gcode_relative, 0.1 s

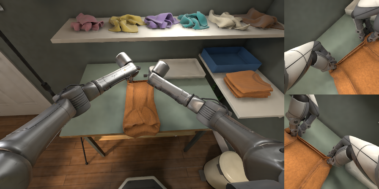R 800 -112 825, 12 1 -99, 99 10 12, 0, tips 16 39 135, 25 55 136, 7 54 137, -11 52 132. L 803 38 825, -12 2 -99, -99 11 12, 0, tips 17 -39 136, 26 -53 135, 7 -54 137, -12 -51 131. Base. Camera 134 -5 1443, 64 -4 -76, -6 -100 0

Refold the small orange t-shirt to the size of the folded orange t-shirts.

T1 G91 G1 X0.9 Y0.6 Z-0.7
T2 G91 G1 X1.8 Y0.8 Z-0.3
